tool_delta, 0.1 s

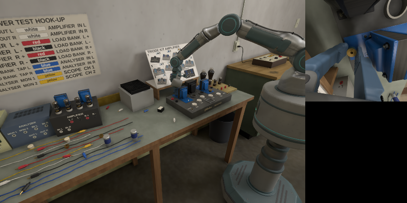R 152 535 1069, 0 100 -6, 5 -6 -100, 24. Base. Camera 589, -3 49 87, 100 7 0

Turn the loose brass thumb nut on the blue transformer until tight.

R495498500499496555489 B500500500
